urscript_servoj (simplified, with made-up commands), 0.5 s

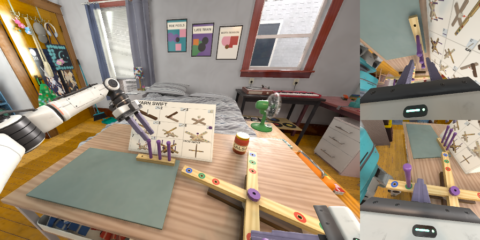R joints 114 68 -121 133 124 -34 137, 343 -72 115, 5 77 -64, 100 -7 0, 0. L joints 95 63 -81 65 121 -94 -73, 526 368 170, 9 -57 -82, 99 16 0, 41. Torso joints 348. Base. Camera 154 38 475, 82 37 -43, 41 -91 0
right: servoj([1.9912, 1.1783, -2.1115, 2.3152, 2.1622, -0.6020, 2.3824])
right: rq_move(255)
left: servoj([1.6495, 1.0911, -1.4079, 1.1349, 2.1105, -1.6441, -1.2751])
left: rq_move(173)
set_torso([0.348])
set_base([0.000, 0.000, 0.0000])

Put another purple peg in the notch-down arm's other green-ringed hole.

left: servoj([1.5927, 1.0995, -1.4067, 1.1495, 2.1063, -1.5953, -1.3010])
set_base([0.000, 0.000, -0.0001])
